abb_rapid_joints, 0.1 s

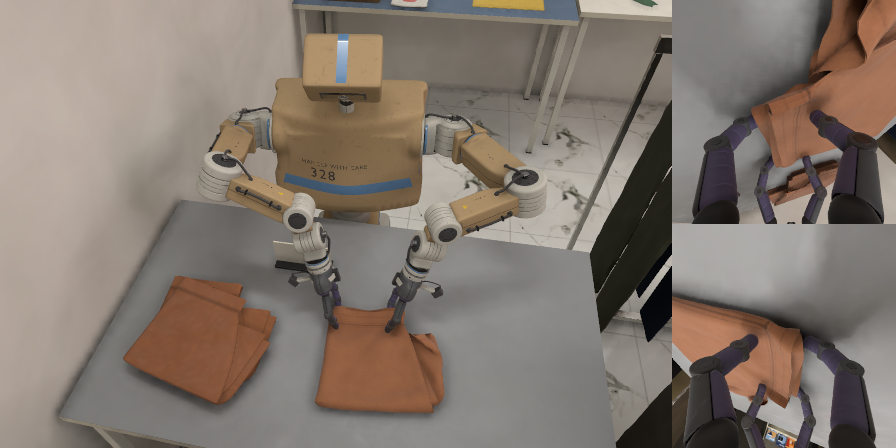R joints 113 3 -112 96 -52 -1 3, 444 1 27, 28 27 -92, -96 0 -29, 53, tips 0 -39 146, 0 31 147. L joints 106 35 -104 112 -56 -5 -17, 444 136 26, 27 -34 -90, 96 -1 29, 52, tips 0 39 146, 0 -30 147. Torso joints 377. Base. Camera 1167 117 1177, -66 -10 -74, -10 99 -4
T_ROB_R: MoveAbsJ [112.9,2.7,-111.9,95.6,-52.3,-0.9,2.6], vmax, fine, tool0;
T_ROB_R: g_MoveTo 52.7;
T_ROB_R: Set_thumb [0.0,-38.7,146.0];
T_ROB_R: Set_index [0.0,30.7,147.3];
T_ROB_L: MoveAbsJ [105.9,34.6,-104.3,111.7,-56.0,-4.8,-16.8], vmax, fine, tool0;
T_ROB_L: g_MoveTo 52.2;
T_ROB_L: Set_thumb [0.0,38.7,146.2];
T_ROB_L: Set_index [0.0,-30.1,147.2];
Set_torso [376.7];
Set_base [0.0,0.0,0.0];

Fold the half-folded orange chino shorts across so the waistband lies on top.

T_ROB_R: MoveAbsJ [112.9,2.7,-111.9,95.6,-52.2,-0.9,2.5], vmax, fine, tool0;
T_ROB_R: g_MoveTo 68.2;
T_ROB_R: Set_thumb [0.0,-42.1,145.9];
T_ROB_R: Set_index [0.0,41.9,146.2];
T_ROB_L: g_MoveTo 67.8;
T_ROB_L: Set_thumb [0.0,41.6,146.1];
T_ROB_L: Set_index [0.0,-42.2,146.3];
